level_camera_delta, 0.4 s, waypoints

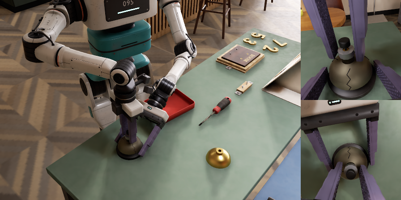R -81 755 745, 1 100 0, 57 -1 -82, 37. L -82 810 745, -52 48 -71, -81 1 59, 98. Base. Camera 1677, -1 63 78, 100 1 0

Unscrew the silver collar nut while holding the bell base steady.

R500499500501551500463 L500500500500500502490 B499500500
